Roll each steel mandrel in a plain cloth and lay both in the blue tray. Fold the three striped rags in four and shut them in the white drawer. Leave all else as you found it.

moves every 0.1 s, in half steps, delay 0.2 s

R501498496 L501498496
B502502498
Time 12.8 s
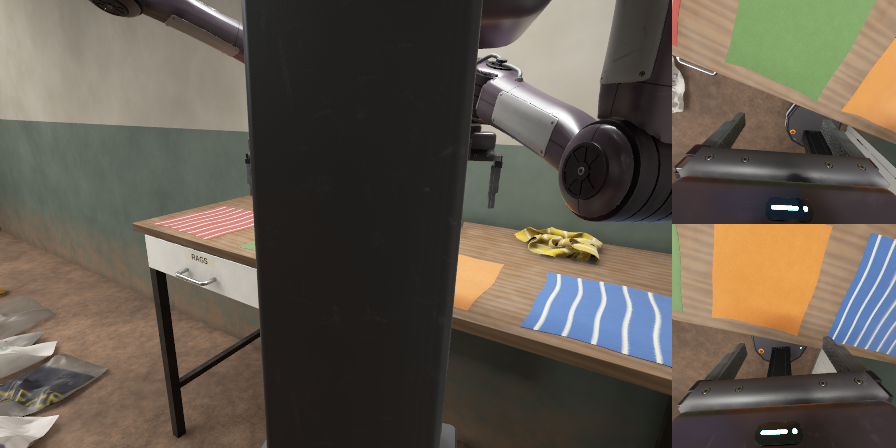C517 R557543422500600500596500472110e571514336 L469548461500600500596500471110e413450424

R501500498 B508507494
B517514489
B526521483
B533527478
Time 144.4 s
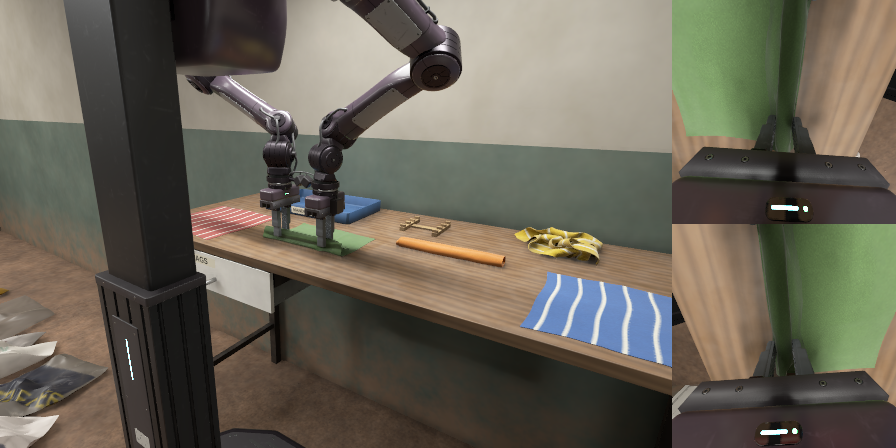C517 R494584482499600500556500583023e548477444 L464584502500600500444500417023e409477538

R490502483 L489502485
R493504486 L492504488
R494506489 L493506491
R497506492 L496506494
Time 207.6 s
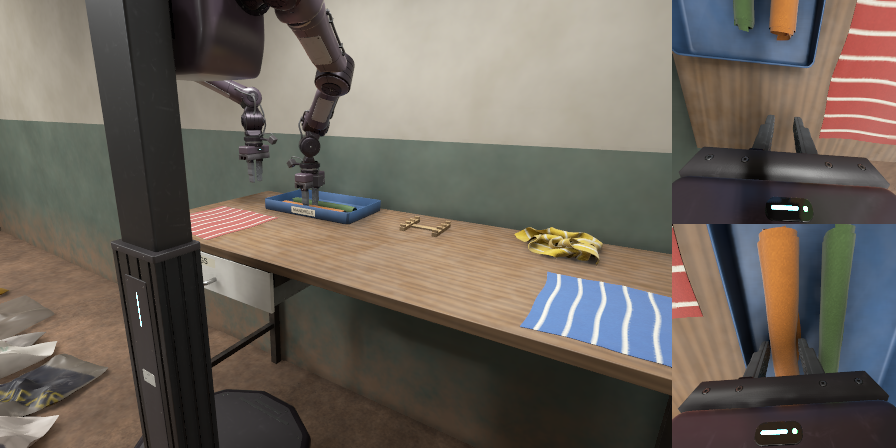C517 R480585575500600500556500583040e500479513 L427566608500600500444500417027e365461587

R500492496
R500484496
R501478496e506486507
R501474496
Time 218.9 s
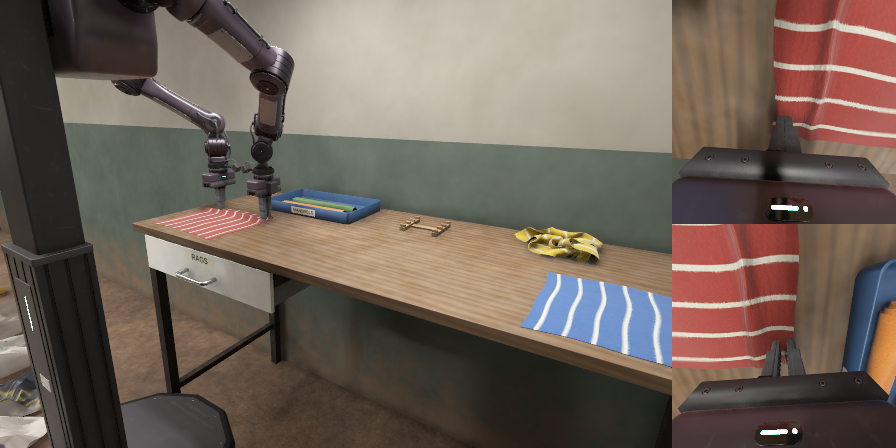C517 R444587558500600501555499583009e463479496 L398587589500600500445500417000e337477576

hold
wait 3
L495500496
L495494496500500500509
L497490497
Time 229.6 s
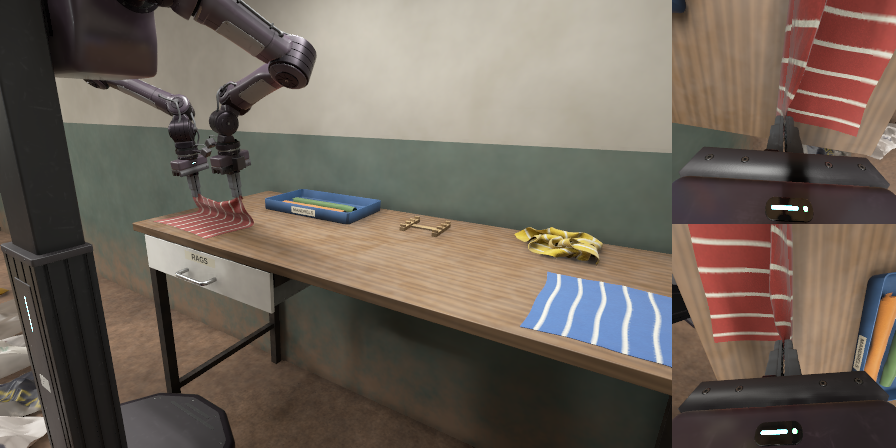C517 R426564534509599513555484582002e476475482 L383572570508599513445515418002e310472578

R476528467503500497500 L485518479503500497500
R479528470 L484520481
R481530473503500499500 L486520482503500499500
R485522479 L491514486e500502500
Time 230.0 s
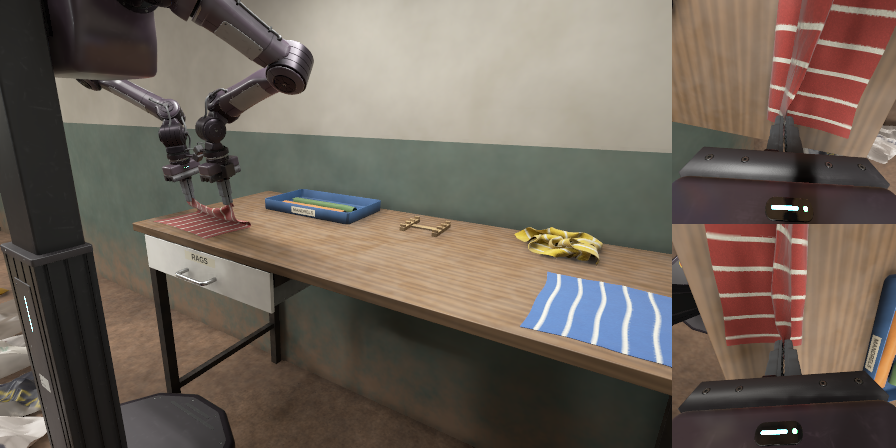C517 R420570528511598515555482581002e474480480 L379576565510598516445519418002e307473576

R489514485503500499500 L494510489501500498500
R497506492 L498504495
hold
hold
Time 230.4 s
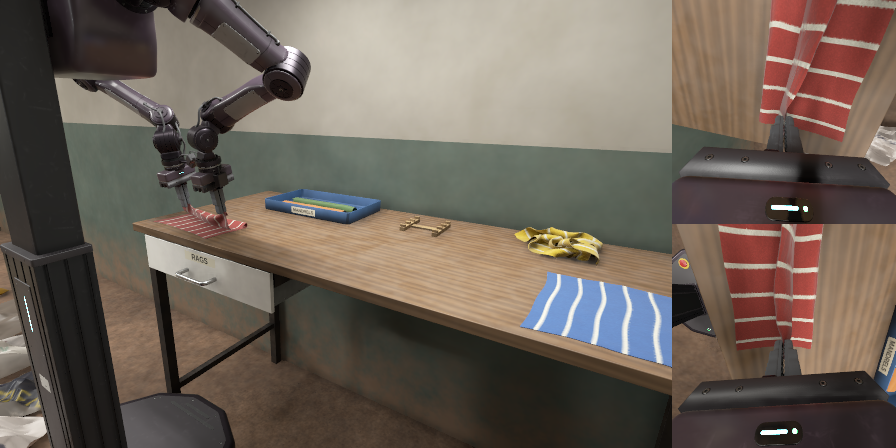C517 R417574524512598516555480581002e473482479 L377579563511598517446520418002e306474576

hold
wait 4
R497502497 L500502496
R494506493 L498504495
R492512488 L495506491
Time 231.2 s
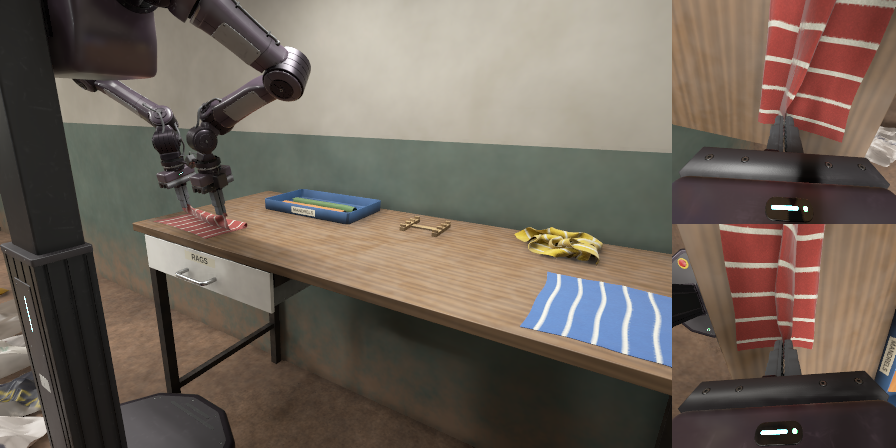C517 R417575524512598516555480581002e473482479 L377579563511598517446520418002e306474576

R491516486 L493508491502500501500
R491516486502498501500 L492510488
R489516485 L492512488
R489518485 L494512489501500498500
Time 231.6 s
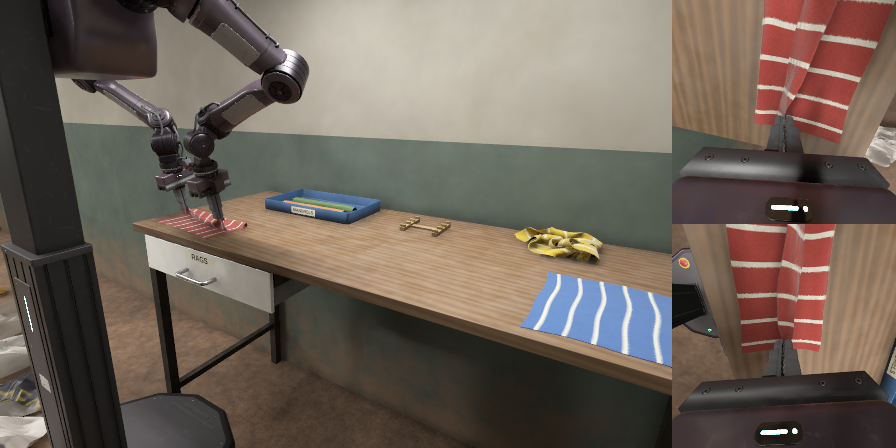C517 R415578522511598517554480581002e473483478 L376581561511598517446520419002e306475575

R489516485 L494510489
R489516485 L492508488
R489516485 L492508488
R489516485 L492508488
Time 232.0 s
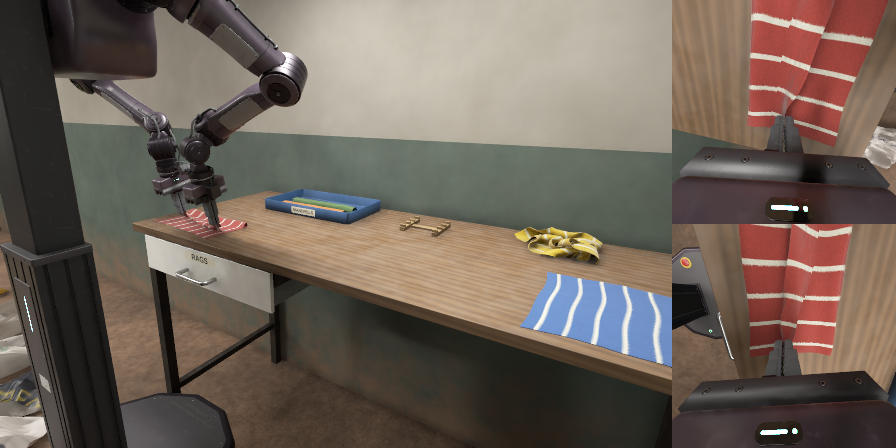C517 R413582519511598517554480582002e471485477 L374584559512598518446521419002e305476575

R490514483 L491508490
R491512486 L493506491
R494508489 L497504492
R497506492500500500500 L498502495
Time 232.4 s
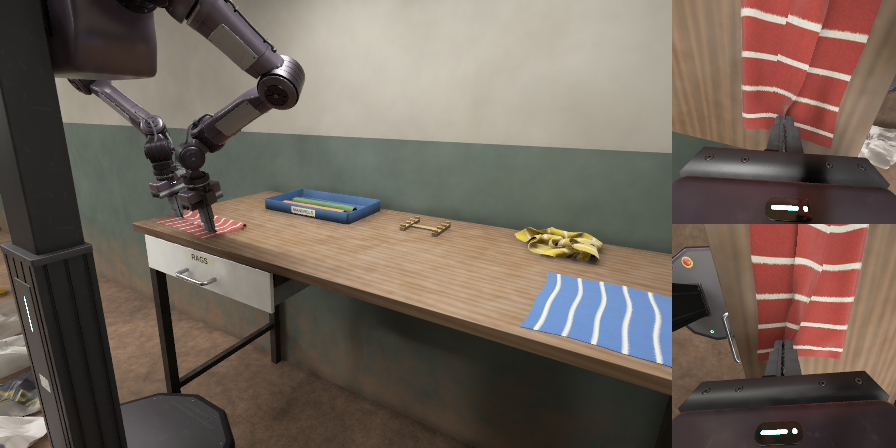C517 R411585516511598517554479581002e470487477 L373585557512598518446521419002e304476574

L499500497
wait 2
R498506493497500501510 L499498497500500500510
R498506493497500501508 L499498497500500500507
R498508493 L498500495
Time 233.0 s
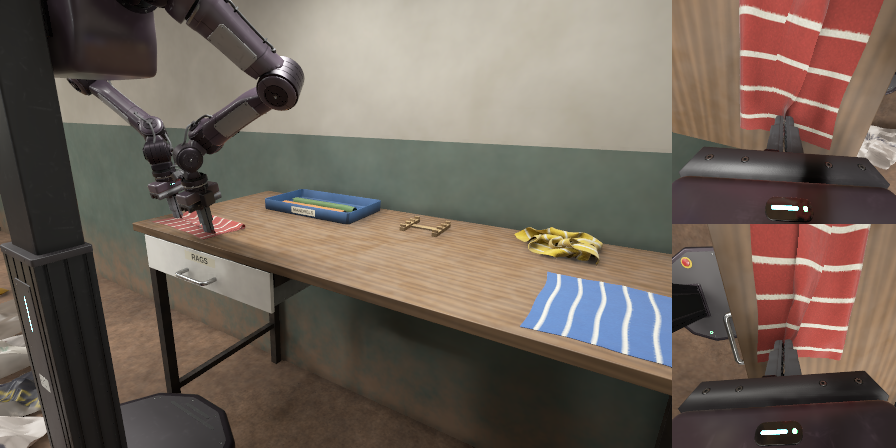C517 R410585516512598518554479581002e470487477 L372586557512598518446521419002e304476574

R497510490499500502512 L498500495500500500510
R496504494497500501500 L497500492499500502500
R497500492495500502508 L497498492496500505510
R495500491491500507500e498498506 L495500490491500507500
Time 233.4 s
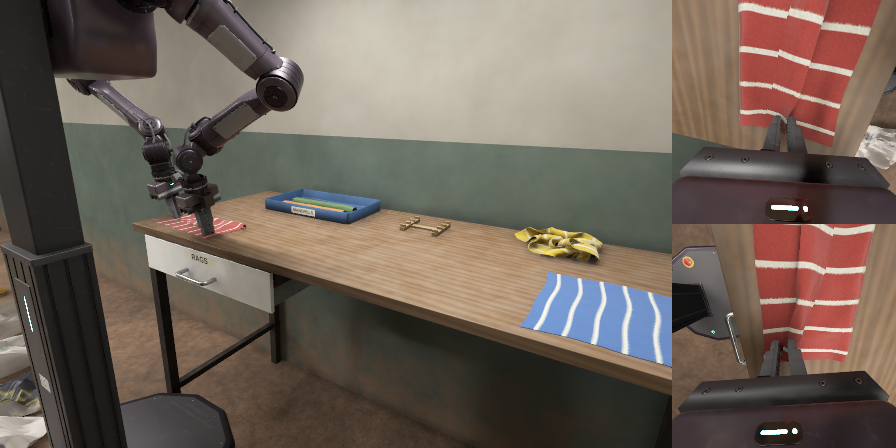C517 R410587515511598517554480581010e470488477 L372586556511598517446521419009e304477574

R494500489488500508500 L494500489488500508500
R494500487489500506500 L493498486489500506500
R494500487491500505500 L493498486491500505500
R494500487494500504500 L489498485
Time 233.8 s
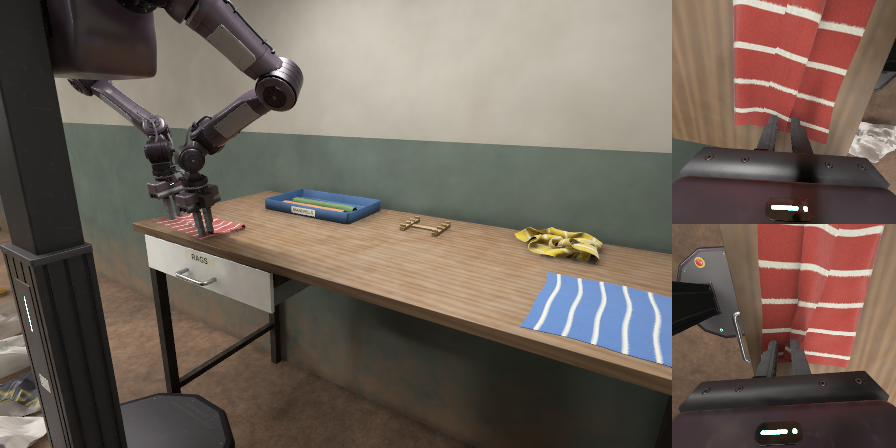C517 R409587513507599510555488583018e469488477 L371586554506599510445512418019e305477574

R494498489 L488498482
R494498489 L488500480
R492500488 L488500480
R494500489 L490498483
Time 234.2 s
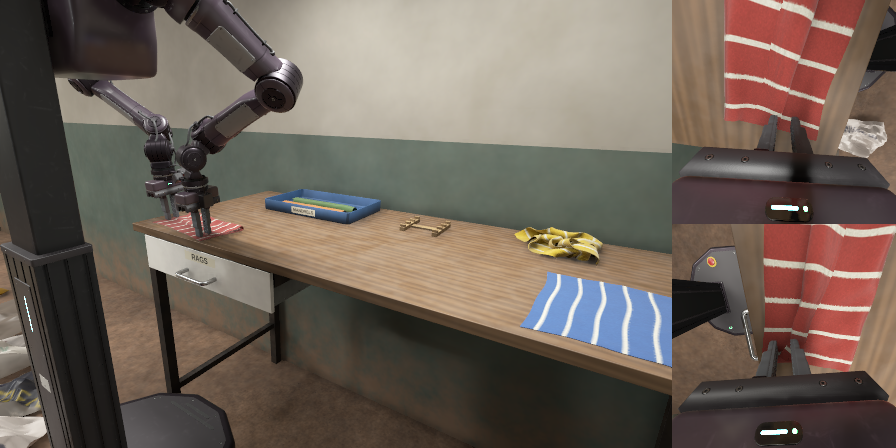C517 R407587511504600506555492583018e469488476 L368586551505600508445509417019e304478573

R493498491 L490498483
R494498489 L488500480
R494500489 L488500480e502498501
R494500489 L488498482
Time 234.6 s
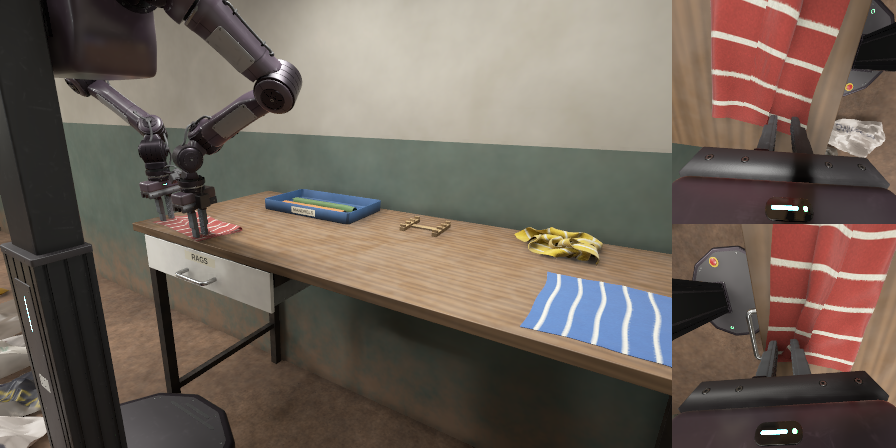C517 R406587509504600506555492583018e469489476 L366586547505600508445509417019e303478573

R494498489 L490498483
R494496489 L490496483499500502500
R495492490 L490490483497500501500
R495478490497500503500 L493478486497500503500
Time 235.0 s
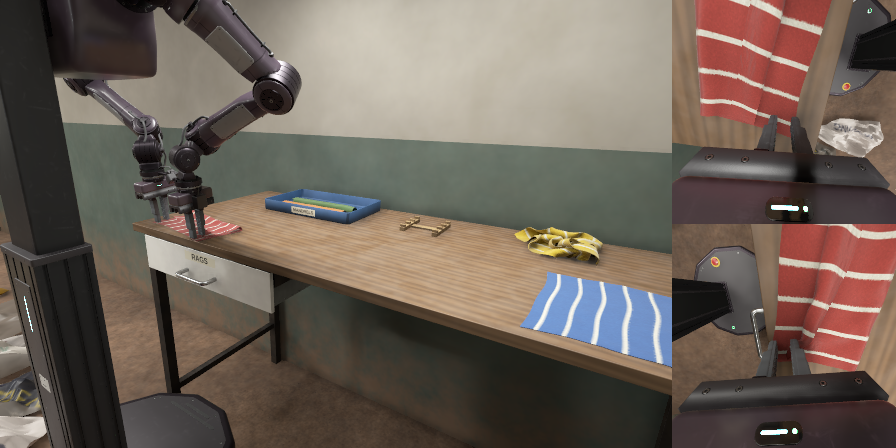C517 R404586507504600506555492583018e468489475 L364586544505600507445509417019e302477573

R497464490494500504500 L495466490494500504500
R497458492492500503500 L497458492494500504500
R496458494492500503500 L495458491493500506500
R496466494494500504500 L498466495494500504500
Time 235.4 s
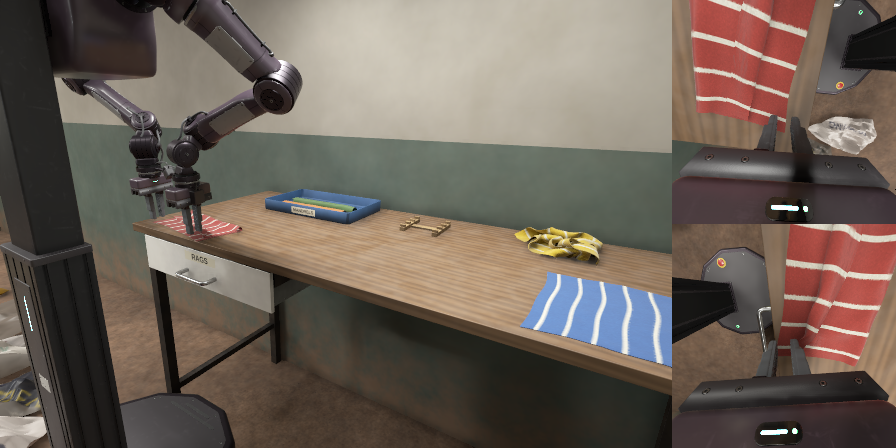C517 R404581505502600503555496583018e469489475 L362580542503600504444505417019e301475573

R498476495497500503500 L498476495497500503500
R500486496 L498486495
hold
R501500498
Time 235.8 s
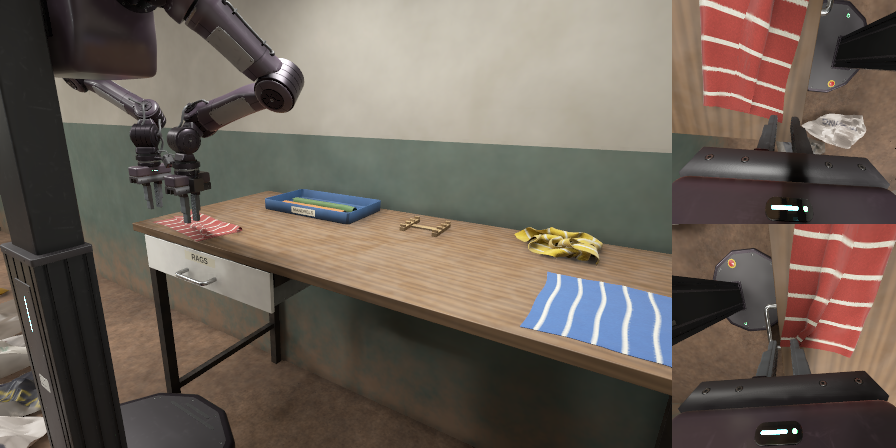C517 R403574504500600500555500583018e470488475 L361574541500600500444500417019e301474574

hold
hold
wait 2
R498502499
hold
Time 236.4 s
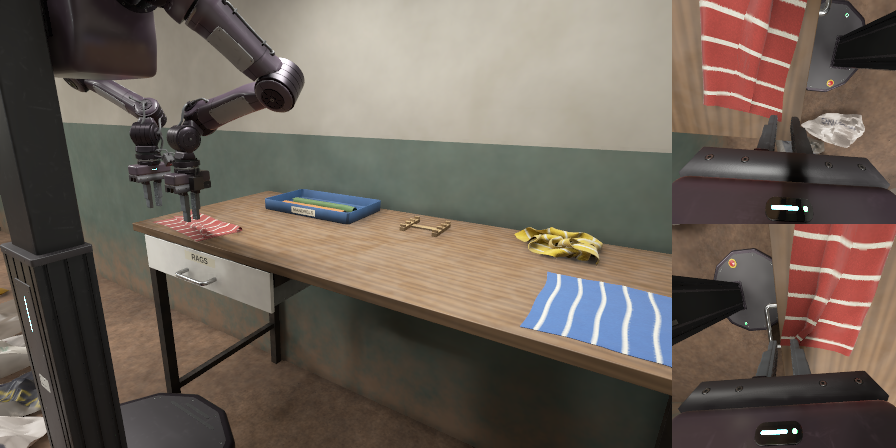C517 R403574504500600500555500583018e470488476 L361573541500600501444500417019e301474574

hold
hold
R507500505500502500504 L509500506500502500504
R515502512500504500508 L518502514500504500507
R527504524500506500500e512486503 L533504526500506500500
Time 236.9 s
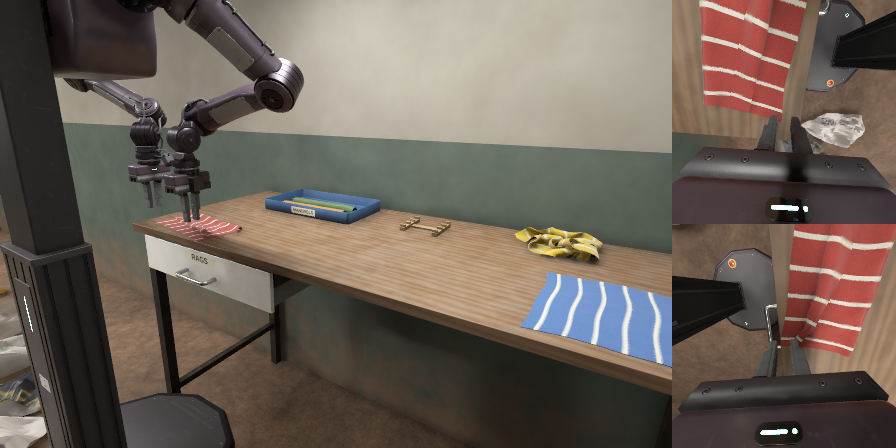C517 R403574505500600499555501583018e470488476 L362573541500600500444500417019e301474574

R537506536500510500511e514484503 L544506537500510500511
R545506544500512500500e514484501 L551508544500510500500
R547506544500510500504 L553510547500510500503
R545508544500510500500 L554510547500512500500
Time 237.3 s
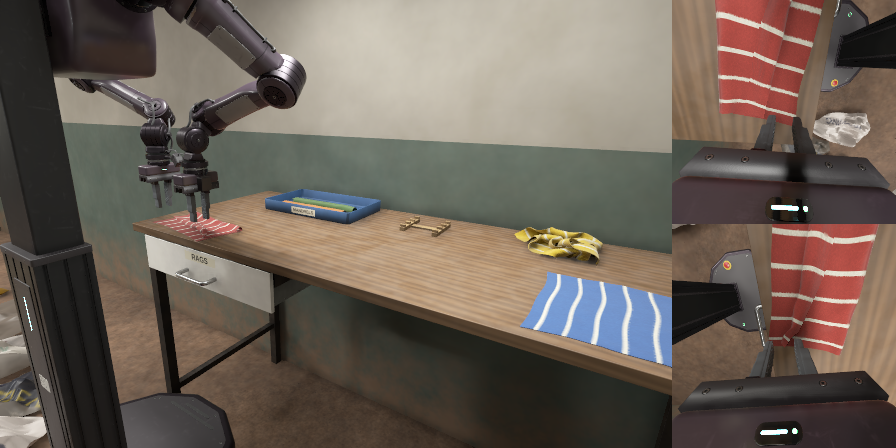C517 R409576511500600499560501580029e472485476 L369575548500600500439500420030e308475576

R544508545502512501500 L553508545500512500500
R543508543502512501500 L550508543500510500500e548498508
R537510536500510500500 L543512538500510500500e545498507
R527514525500506500500 L532516528501508498500
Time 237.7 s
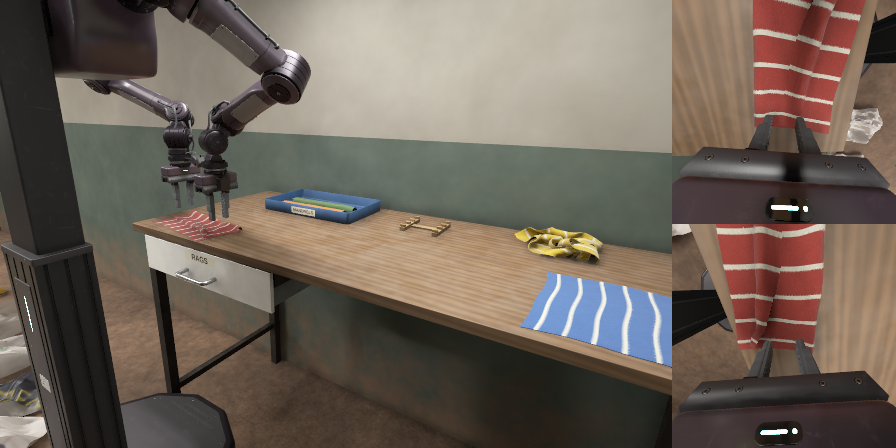C517 R420578522499600500567501574033e474483477 L381577558499600500433499426033e318476578

R516518515501504498500 L518520516
R504520506 L507520505
R498520499 L500520500
R499516497 L499516497
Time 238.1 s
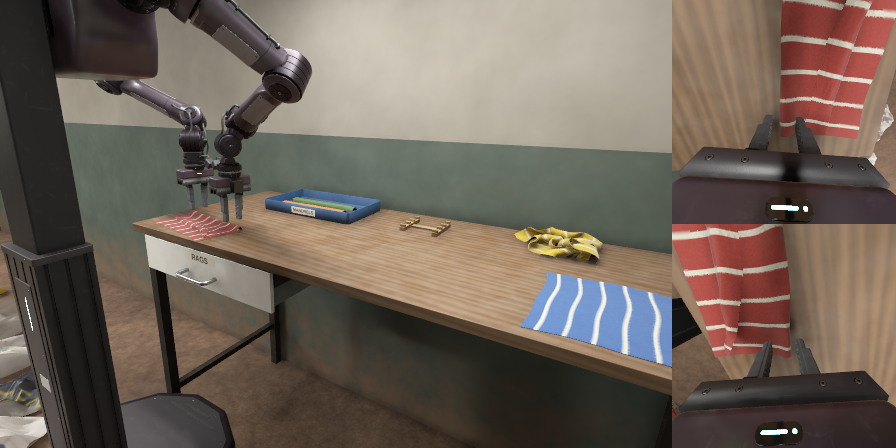C517 R425581527500600499570501571033e473483478 L388581564500600500430500429033e323477577

R501510498 L499510497
R501506498 L500504500500500500500
hold
R499498497
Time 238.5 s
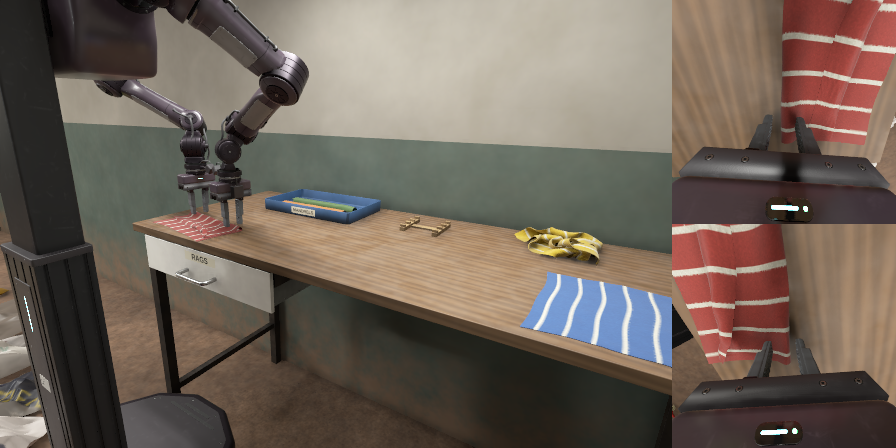C517 R425585527500600499570500571033e472484478 L387585564500600500430500429033e324478577

L499498497
hold
hold
R501502498 L499502497
R499508497 L497506497
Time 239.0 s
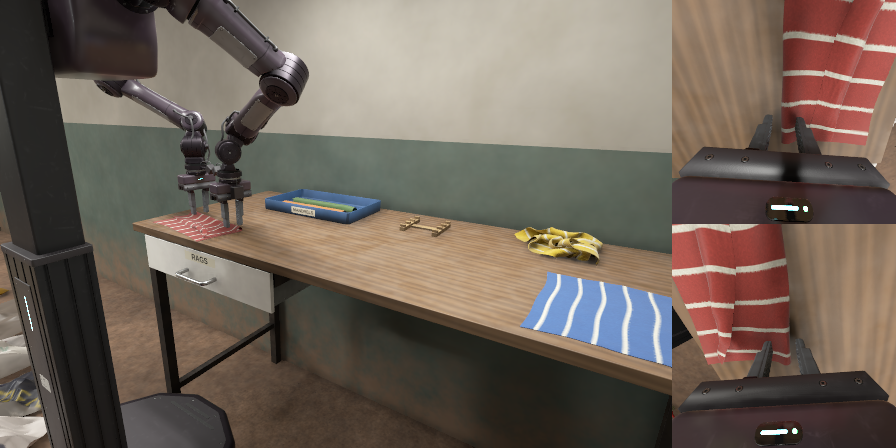C517 R425585527500600499570500571033e472484478 L388585564500600500430500429033e324478577

R497512497 L498506495
R497512497 L498506495
R498512495 L498504495
L498502495
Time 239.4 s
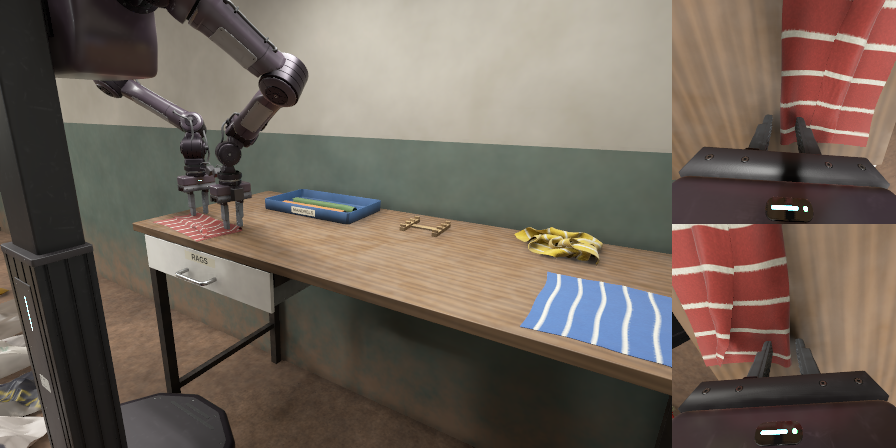C517 R425587527500600499570500571033e471485478 L387586564500600499430500429033e324479576

L499502497
hold
L499500497
L499502497
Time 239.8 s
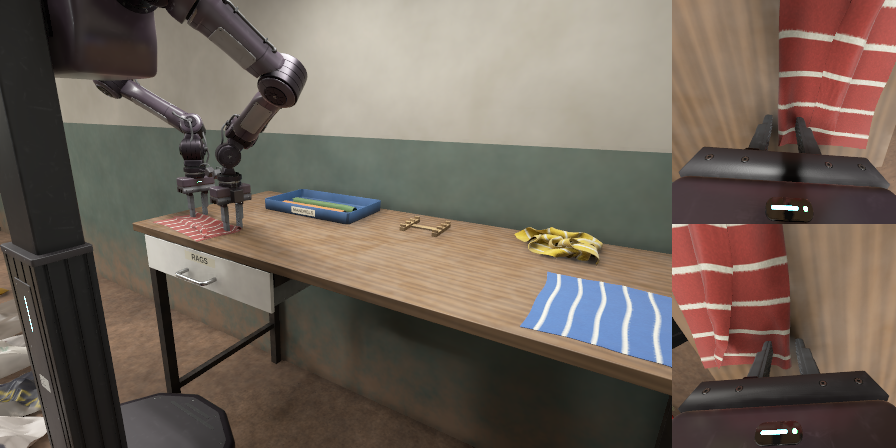C517 R425587527500600499570500571033e471485478 L387587563500600500430500429033e324479576

R497502497
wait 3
R499504497502500501497 L498502499500500500497
hold
R498502495500500500493 L499502497500500500494
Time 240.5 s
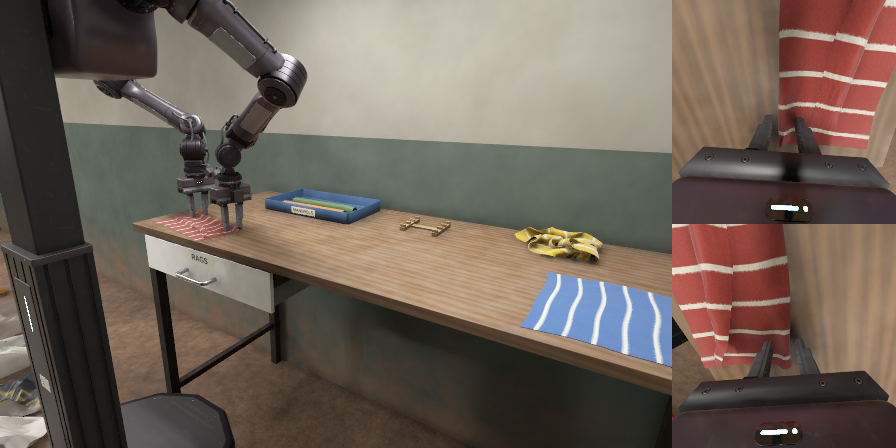C517 R425587527500600499570500571033e471485478 L387587563500600499430500429033e324479576

hold
hold
R501504498
hold
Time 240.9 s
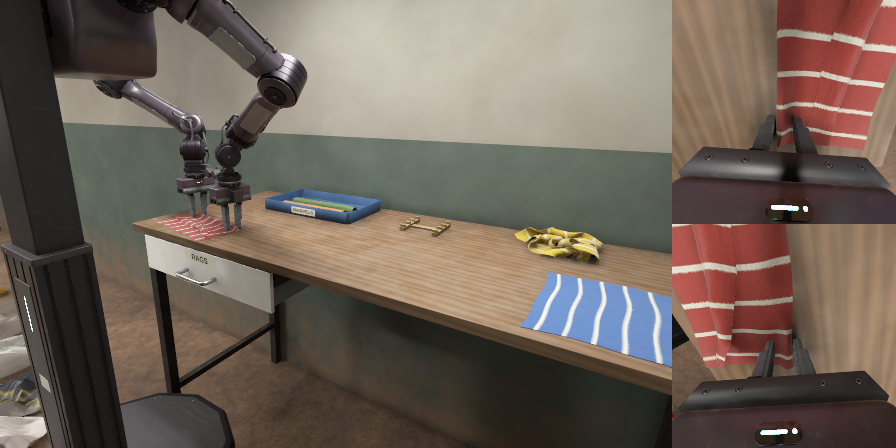C517 R424587527500600499570501571026e471485478 L387587563500600499430499429027e324479576

hold
R499502497500500500497 L498504499501500498496
hold
L499502497
R501504498502500501497
hold
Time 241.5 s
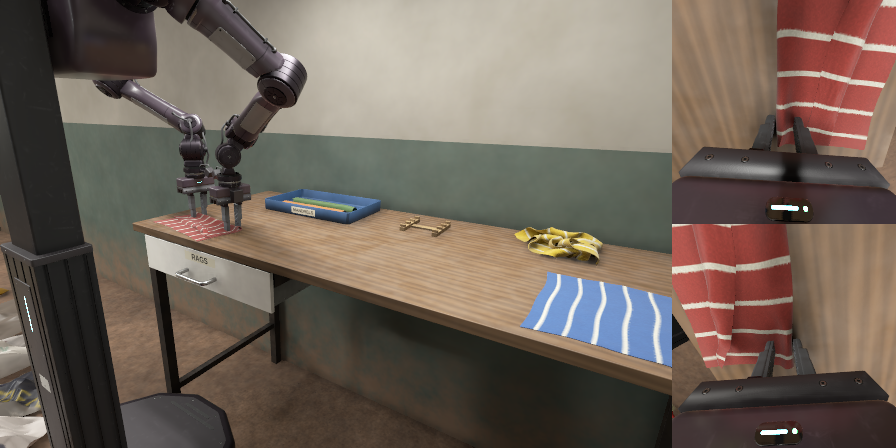C517 R424587527500600499570501571023e471485478 L387587563500600499430500429023e324479576

R501502498
hold
L498504499
hold
R501504498501500498503 L498502499500500500497
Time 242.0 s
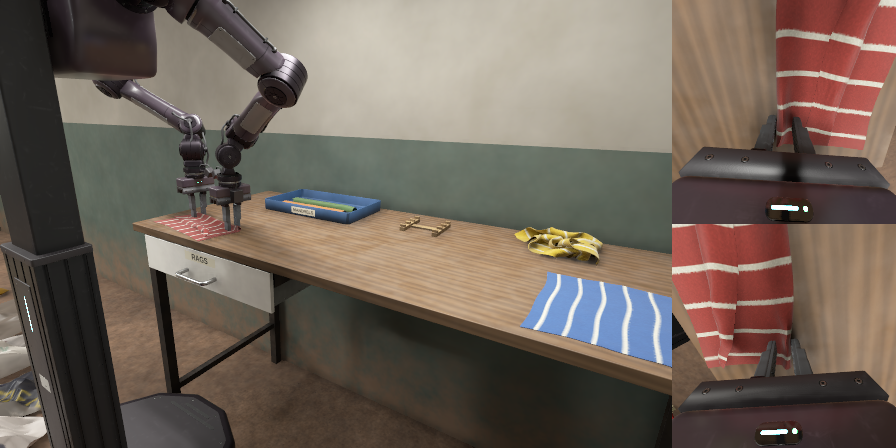C517 R424587527499600500570501571021e471485477 L387587563500600499430500429023e324479576

L500502500502500501490
R501502498 L500504500502500501490
L498504499500500500497
R501502498500502500503 L499502497500500500508
R499502497500502500497
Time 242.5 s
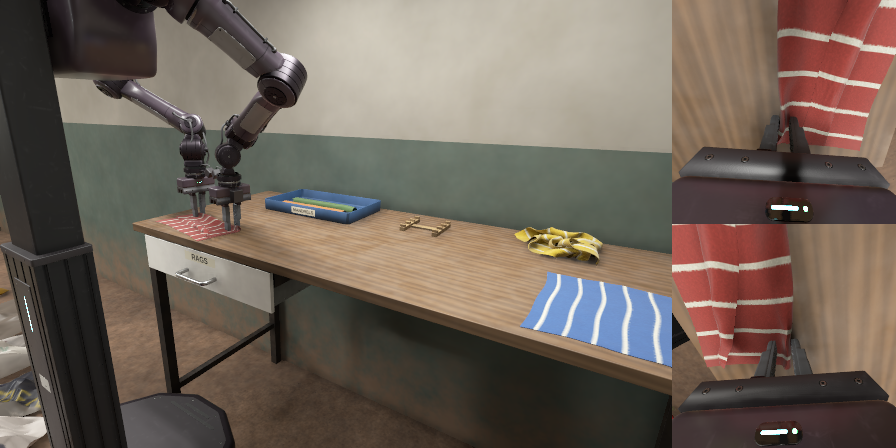C517 R424587527500600500570501571024e471485478 L387587563500600500429499429014e324479576

hold
R501504498
hold
R501502498
